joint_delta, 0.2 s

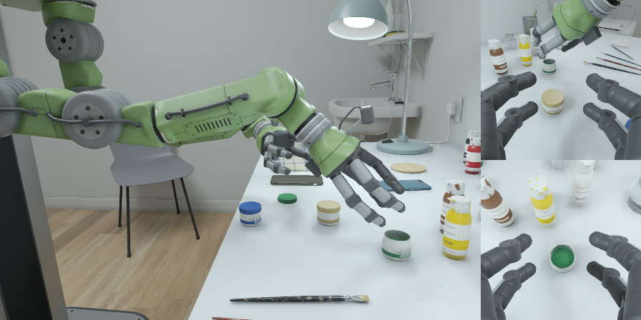R joints -8 36 33 32 142 68 -82, 829 -166 91, 71 -19 -68, -26 -97 0, 59, tips 18 -38 146, 18 37 146, -18 37 147, -18 -37 146. L joints 2 5 50 43 94 -74 35, 691 9 113, 52 -83 -21, -85 -53 0, 51, tips 18 34 146, 18 -33 146, -18 -34 146, -18 34 146. Torso joints 556. Camera 692 -710 309, -17 95 -26, 98 17 -5

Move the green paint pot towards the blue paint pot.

R504535455476508461522501t500500500i500500500m500500500r500499500 L500501499499500500500500t500500500i500500500m500500500r500500500
